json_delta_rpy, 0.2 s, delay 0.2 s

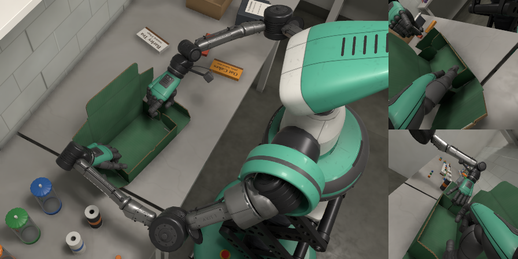R 460 27 128, 5 24 -97, 23 94 25, 25, tips 17 19 106, 16 74 108, 6 44 75, -10 41 66, -21 39 60. L 530 277 62, 8 13 -99, 20 97 15, 0, tips 65 -96 80, 23 -80 105, 5 -84 111, -13 -79 106, -32 -69 91. Base. Camera 70 706 1321, 19 -48 -85, -89 -46 6

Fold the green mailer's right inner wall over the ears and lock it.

{"right": {"position": {"x": -3.5, "y": -41.8, "z": 6.3}, "rotation": {"roll": 5.1, "pitch": -1.2, "yaw": -0.2}}, "left": {"ring": {"ring_x": -0.2, "ring_y": 1.0, "ring_z": 0.3}}}
